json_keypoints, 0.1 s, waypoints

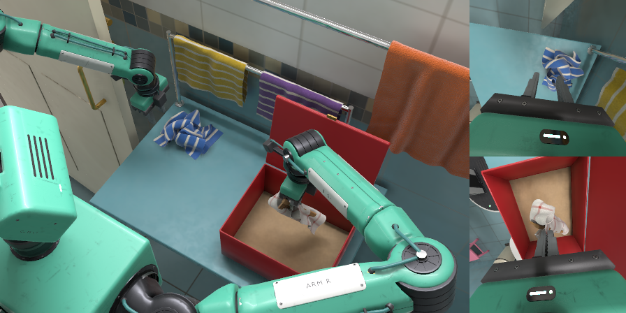R 526 -252 228, 0 1 -100, 100 2 0, 2. L 607 242 158, 9 0 -100, 100 0 9, 36. Base. Camera -87 -480 1328, 48 31 -82, 53 -85 -1
{"right": {"points": [526.1, -253.4, 347.9, 514.8, -252.5, 227.9, 537.2, -252.1, 227.9]}, "left": {"points": [595.7, 241.4, 277.6, 634.5, 241.7, 160.6, 578.6, 241.9, 155.5]}, "base": [0.0, 0.0, 0.000]}

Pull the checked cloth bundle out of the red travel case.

{"right": {"points": [526.6, -252.5, 348.1, 513.7, -252.5, 228.1, 538.3, -252.0, 228.0]}, "left": {"points": [595.6, 241.5, 277.6, 634.4, 241.7, 160.6, 578.6, 241.9, 155.6]}, "base": [0.0, -0.8, 0.000]}
